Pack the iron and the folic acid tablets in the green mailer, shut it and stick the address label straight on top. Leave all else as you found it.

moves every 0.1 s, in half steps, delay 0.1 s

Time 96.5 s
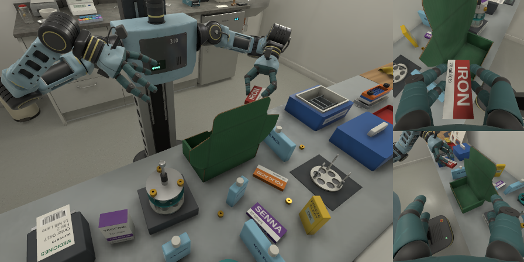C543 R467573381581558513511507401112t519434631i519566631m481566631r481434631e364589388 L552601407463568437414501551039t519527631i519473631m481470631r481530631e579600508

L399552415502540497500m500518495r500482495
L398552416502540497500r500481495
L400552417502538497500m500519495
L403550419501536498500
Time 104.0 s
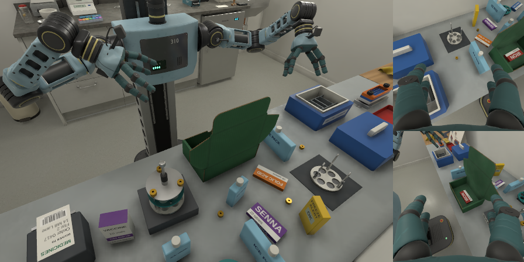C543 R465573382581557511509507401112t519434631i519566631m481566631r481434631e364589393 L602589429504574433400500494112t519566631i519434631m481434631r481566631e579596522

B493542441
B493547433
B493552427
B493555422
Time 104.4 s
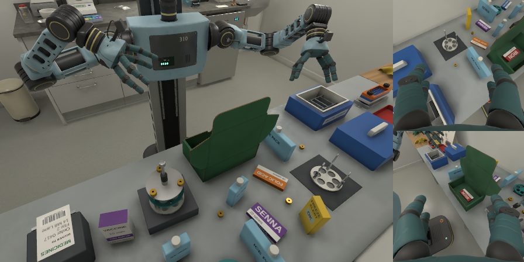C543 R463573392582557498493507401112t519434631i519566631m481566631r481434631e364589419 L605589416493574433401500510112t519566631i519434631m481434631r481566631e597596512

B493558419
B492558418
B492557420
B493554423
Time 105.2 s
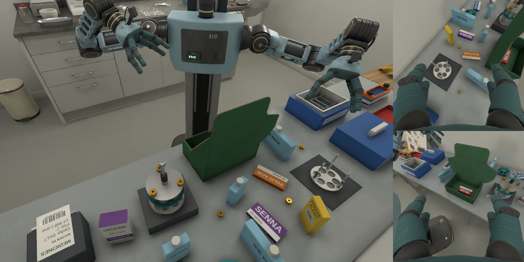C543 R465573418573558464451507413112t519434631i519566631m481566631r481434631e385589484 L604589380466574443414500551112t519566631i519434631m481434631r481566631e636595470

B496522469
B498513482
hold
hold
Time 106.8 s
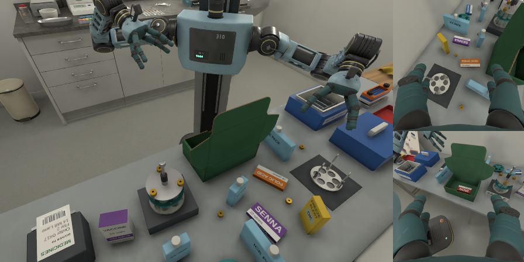C543 R466573423569558457443507418112t519434631i519566631m481566631r481434631e394589497 L596596369459571443419500559112t519566631i519434631m481434631r481566631e640600460

L431598460495498504500
L425594462503500499500
L427582467512500491500
L434570471521500484500e481470425
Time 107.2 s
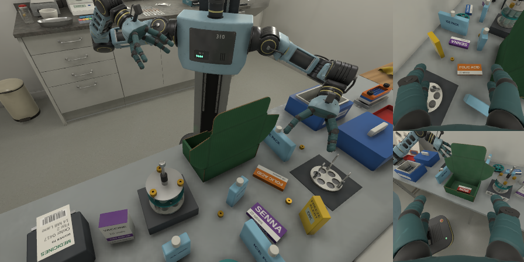C543 R466573424569558457443507418112t519434631i519566631m481566631r481434631e394589497 L585613362457568441419500558112t519566631i519434631m481434631r481566631e639603459

L440556475528498479500
L440548477533498475500
L438542476534500473500
L439540479533500475500
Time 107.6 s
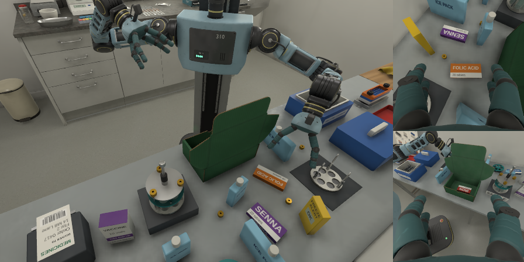C543 R466573423569558457443507418112t519434631i519566631m481566631r481434631e394589497 L575624357465580452418499558112t519566631i519434631m481434631r481566631e634602445

L447532484526500478500
L460524489522500482500
L475514495513500489500
hold
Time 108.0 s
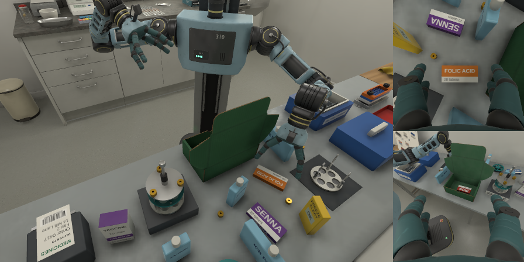C543 R466573423569558457443507418112t519434631i519566631m481566631r481434631e394588497 L566631353476591467418500558112t519566631i519434631m481434631r481566631e620606431

L497502501501500498500
hold
hold
hold
L500512500
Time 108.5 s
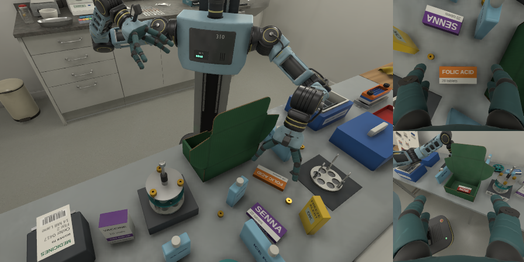C543 R466573423569558457443507418112t519434631i519566631m481566631r481434631e394589497 L564632353478593470418500558112t519566631i519434631m481434631r481566631e618607429

L498526496
L497544494
L494552490
L493554492
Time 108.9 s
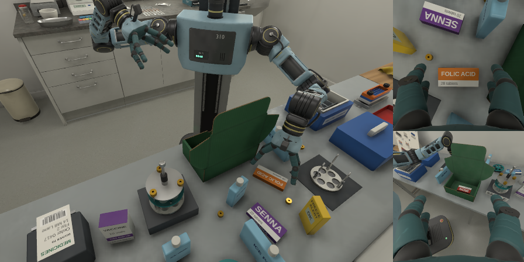C543 R466573423569558457443507418112t519434631i519566631m481566631r481434631e394589497 L564637352479593470418500558112t519566631i519434631m481434631r481566631e617608429

L495548493
L496540495
L499534497
L498522499
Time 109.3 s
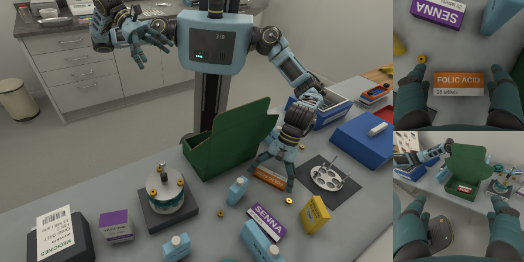C543 R466573423569558457443507418112t519434631i519566631m481566631r481434631e394589497 L563645350478593470418500558112t519566631i519434631m481434631r481566631e616610430

hold
hold
Lt500495500i500505500m500505500r500494501
hold
hold
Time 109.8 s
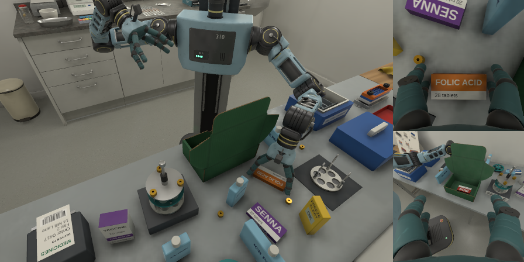C543 R466573423569558457443507418112t519434631i519566631m481566631r481434631e394589497 L563647350478593469418500558112t519565632i519435631m481435631r481565631e615611430

Lt500496500i500504500m500504500r500496500
Lt500496500i500504500m500499500r500501500
Li500504500
Lt500499500m500505501r500496501
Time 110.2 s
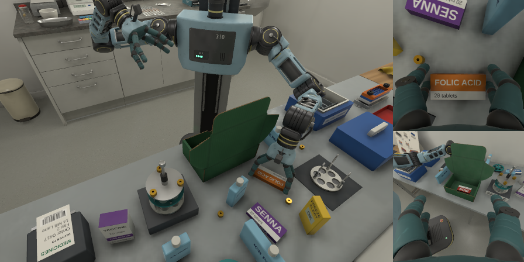C543 R466573423569558457443507418112t519434631i519566631m481566631r481434631e394589497 L563647350478593469418500558102t519559632i519441632m481438631r481561631e615611430

Lt500496501i500508502m500512502r500488502
Lt500492502i500513503m500518503r500482503
Li500512502
Li500509501m500516503
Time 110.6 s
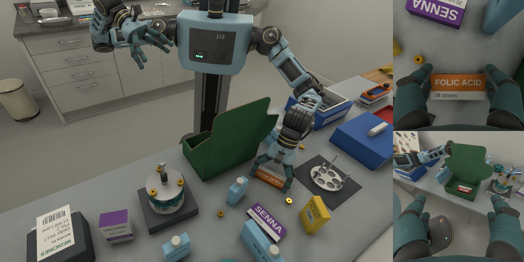C543 R466573423569558457443507418112t519434631i519566631m481566631r481434631e394589497 L563647350478593469418500558091t519555632i519448633m481440631r481560631e615611430

Lt500498500
hold
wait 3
L502482501i500499500r500485502
L502464501t500501500m500515503r500486502
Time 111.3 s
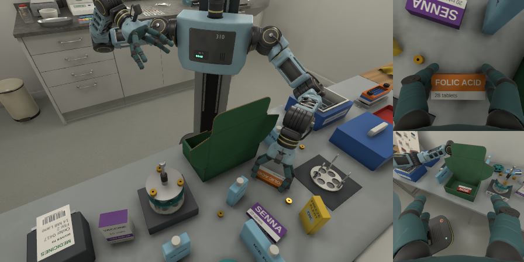C543 R466573423569558457443507418112t519434631i519566631m481566631r481434631e394589497 L563647350478593469418500558077t519549633i519456634m481440631r481559632e615611430

L507440504496500502500
L515426511492500507500t500507498i500487497m500504500r500497500
L535422520483500513500
L553426528475500520500m500505499r500496499e581470560
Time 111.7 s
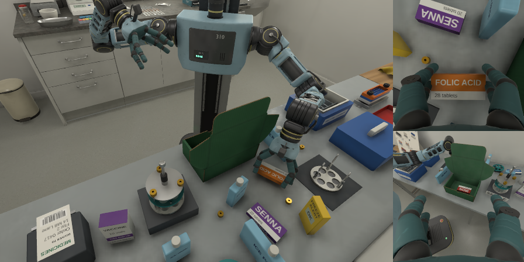C543 R466573423569558457443507418112t519434631i519566631m481566631r481434631e394589497 L564639350477592468418500558081t519551633i519454634m481440631r481559631e617609430

L566428533467500525500m500506500r500494500
L569430537466500527500r500493501
L564432537469500522500m500507501r500492501
L556436535476500518500m500508502r500492502e572416587
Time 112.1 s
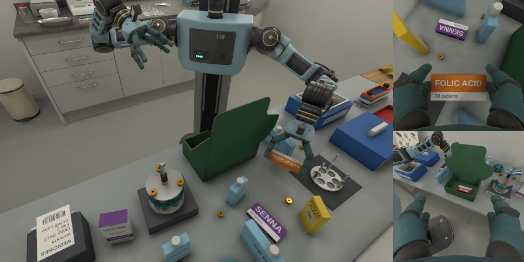C543 R466573423570557457443507418112t519434631i519566631m481566631r481434631e394589497 L573627355467582453418500557096t519556631i519444631m481440630r481560630e632603443

L547436534479502516500m500509502r500491502e546456577
L553428537484502512500r500491502e521514568
L565418544488502509500m500510503r500490503e502556557
L575410550496500502500r500489503
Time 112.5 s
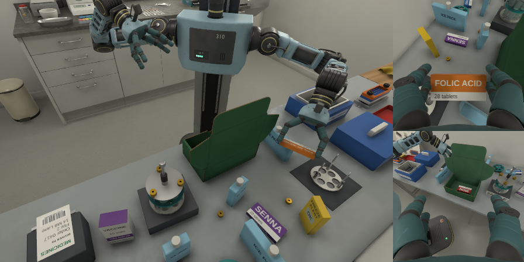C543 R466573424570557457443507418112t519434631i519566631m481566631r481434631e394589497 L581615361459571443419500558097t519556631i519443631m481440630r481560630e641595457

L575406554503500499500m500511503
L570408554508498493500m500512503r500488503
L563412550511498493500
L551428541509500492500m500513503r500487503
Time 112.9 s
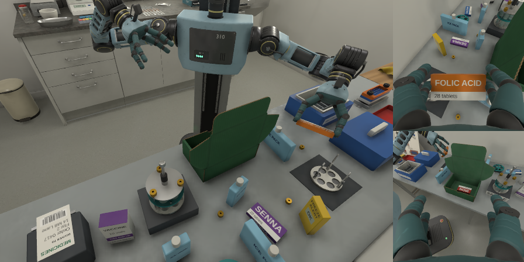C543 R466573424569558457443507418112t519434631i519566631m481566631r481434631e394589497 L593600369458570442419500558097t519556631i519443631m481440630r481559630e640601462

L538446531508500493500m500514502
L523468520r500486502
Lm500515502
Lr500485502
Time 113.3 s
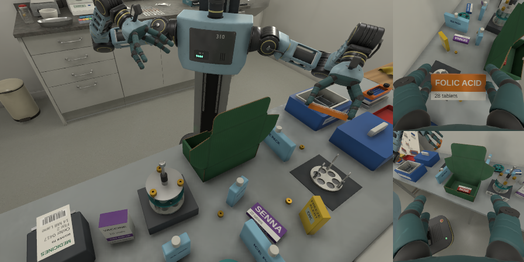C543 R466573423569558457443507418112t519434631i519566631m481566631r481434631e394589497 L600590375461574445419500558097t519556631i519443631m481441631r481559631e641598461

Lm500515502
Lm500516503r500484503
hold
Lm500517503r500483503 B500498503
B500492511
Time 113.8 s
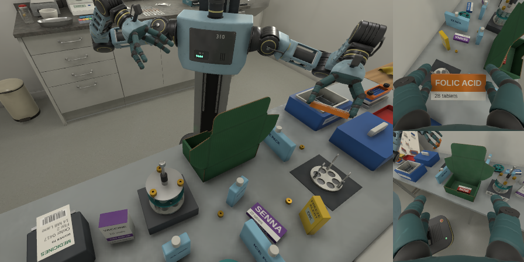C543 R466573423569558457443507418112t519434631i519566631m481566631r481434631e394589497 L601589375461574445419500558097t519556631i519443631m481441631r481559631e641597461

Lm500518503r500482503 B500484523
B500475535
Lr500481503 B500466547
Lm500519502r500481502 B500459557
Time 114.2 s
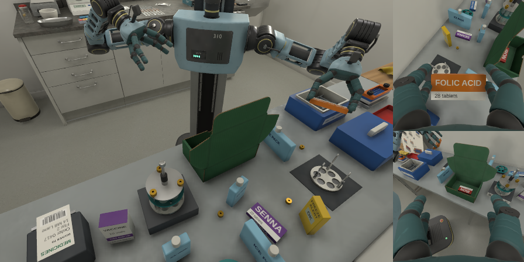C543 R465573421572558462449507414112t519434631i519566631m481566631r481434631e389589491 L603589383465574443415500552097t519556631i519443631m481441631r481559631e638597469

Lr500480502 B500453566
Lm500520502 B501449572
Lr500480502 B502445578
Lm500521503 B502443581
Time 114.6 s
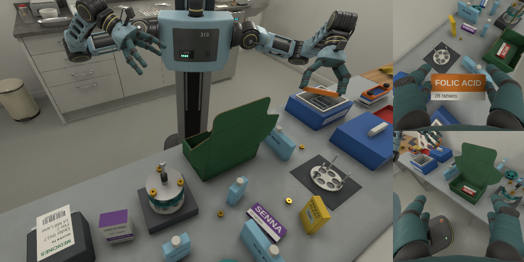C543 R463573415578558476467507406112t519434631i519566631m481566631r481434631e376589470 L606589404477574437406500535097t519556631i519443631m481441630r481558631e625597493

Lr500479503 B502442582
Lm500522503 B501442581
Lr500478503 B501444578
Lm500523503 B501448574
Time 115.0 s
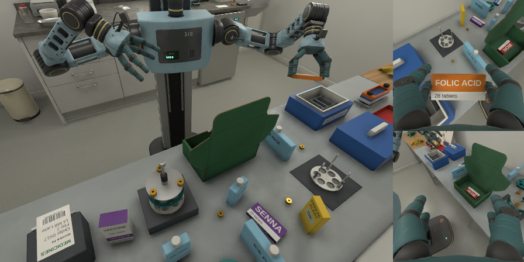C543 R462573406582558495490507401112t519434631i519566631m481566631r481434631e365589440 L603589429492574434401500512097t519556631i519443631m481441631r481559631e601597520

B502453567
Lr500477503 B501459558
Lm500524502 B500466548
Lr500476502 B500474537
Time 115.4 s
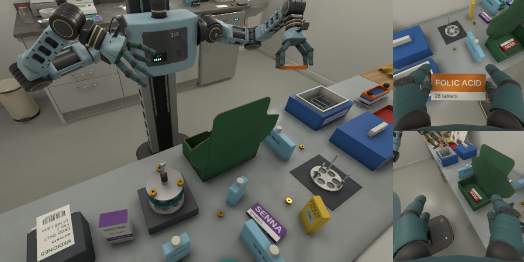C543 R462573399581557511508507401112t519434631i519566631m481566631r481434631e361589413 L597589447505574433400500494097t519556631i519443631m481442631r481559631e578597538

B500482526
Lr500475502 B500491513
Lm500525502
Lr500475502
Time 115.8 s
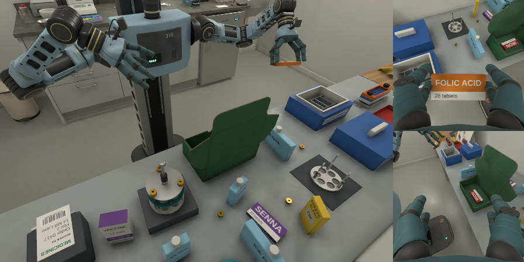C543 R463573397580557516514507401112t519434631i519566631m481566631r481434631e361589402 L595589454509574434401500487097t519556631i519443631m481442631r481558631e567597544

Lr500474502
Lm500526502
hold
Lr500473502
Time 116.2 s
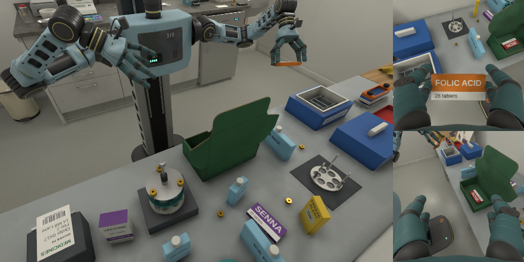C543 R464573398580558515514507401112t519434631i519566631m481566631r481434631e361589402 L595589454509574434401500487097t519556631i519443631m481442631r481558631e567597544

Lm500527502
hold
Lr500472502
Lm500528502
hold
Lr500471502
R499502497t500508500i500492500m500492500r500508500 L494502499m500529502
R507506483498496503500t500512500i500488500m500488500r500512500 L485510489496504500500r500470502
